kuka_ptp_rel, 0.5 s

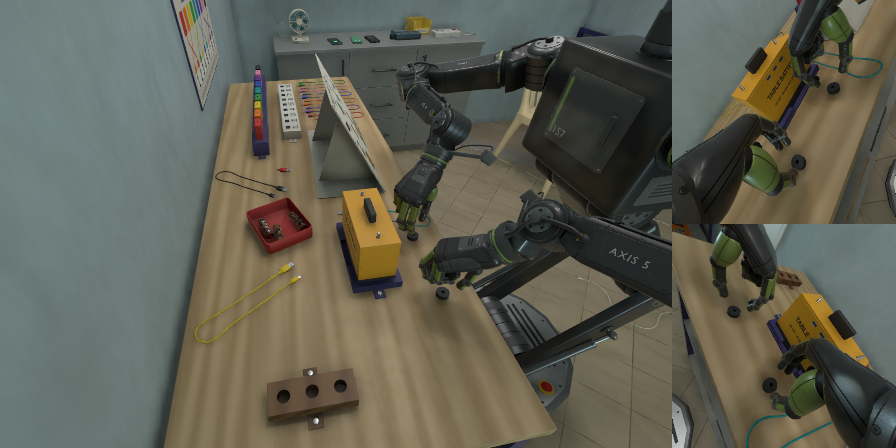R joints 71 38 -87 128 43 -71 60, 387 -32 53, -2 1 -100, 83 56 -1, 36, tips 15 21 124, 23 72 125, 7 72 125, -10 40 66, -21 40 59. L joints 94 59 -113 134 44 -49 59, 386 139 53, 1 -1 -100, -83 56 -1, 36, tips 15 -21 124, 24 -72 125, 6 -72 125, -10 -40 66, -22 -39 60. Torso joints 370. Base. Camera 671 503 566, -13 -73 -67, -98 18 0

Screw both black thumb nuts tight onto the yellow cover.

R: PTP_REL {A1 -3.04, A2 0.02, A3 -3.40, A4 -2.28, A5 -5.34, A6 3.61, A7 0.71}
R: GRIP(36.3)
L: PTP_REL {A1 -5.96, A2 -1.11, A3 -0.63, A4 -2.29, A5 -7.40, A6 1.62, A7 2.61}
SET_torso({t1 -1.4})
